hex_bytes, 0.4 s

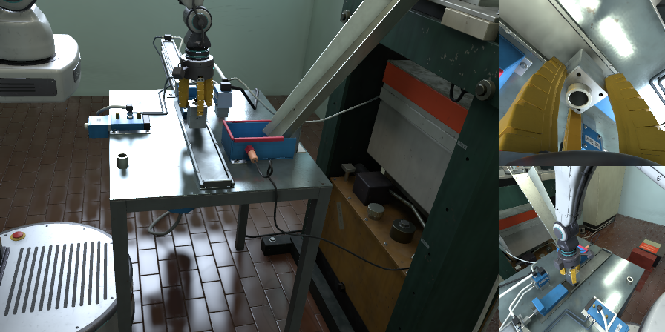R -97 495 1154, 4 100 1, -97 3 23, 55. Camera 564, 5 50 86, 99 -10 0

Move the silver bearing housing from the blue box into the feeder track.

8067FE87A7FB7F781D966
